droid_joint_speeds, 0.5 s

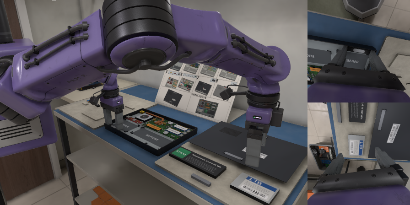R joints 130 50 29 80 98 83 -133, 555 -407 116, 0 0 -100, 87 50 0, 94. L joints 87 46 79 127 -70 -98 128, 365 123 28, 0 0 -100, -27 96 0, 67. Torso joints 698. Base. Camera 94 -742 445, 44 83 -35, 87 -48 -4

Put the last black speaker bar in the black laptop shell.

[0.00, 0.00, 0.00, 0.01, 0.00, 0.00, 0.01, 0.00, 0.13, 0.48, 0.12, 0.18, 0.26, -0.17, -0.33, 0.29, 0.002, 0.000, 0.000, 0.000]
